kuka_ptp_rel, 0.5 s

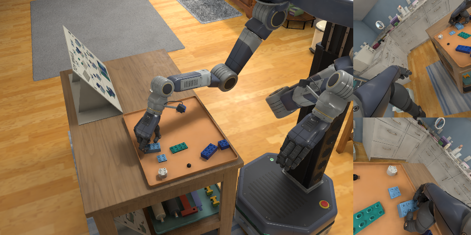R joints 7 43 -9 60 20 -67 -22, 660 -174 21, 0 0 -100, 93 37 0, 20, tips 17 22 107, 17 71 108, 7 44 74, -10 40 66, -21 39 59. L joints -44 49 66 135 -31 -116 -51, 382 239 180, 0 0 -100, -100 0 0, 96, tips 15 12 123, 21 -106 124, 4 -106 125, -13 -107 122, -28 -104 102. Torso joints 539. Camera 1009 638 920, -38 -65 -65, -84 53 -5

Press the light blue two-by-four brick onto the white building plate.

R: PTP_REL {A1 0.05, A2 -0.09, A3 0.00, A4 0.12, A5 0.01, A6 -0.05, A7 -0.04}
R: GRIP(11.5)
R: SET_thumb({thumb_x 0.2, thumb_y 5.2, thumb_z 0.1})
R: SET_index({index_x 1.6, index_y -8.6, index_z 0.1})
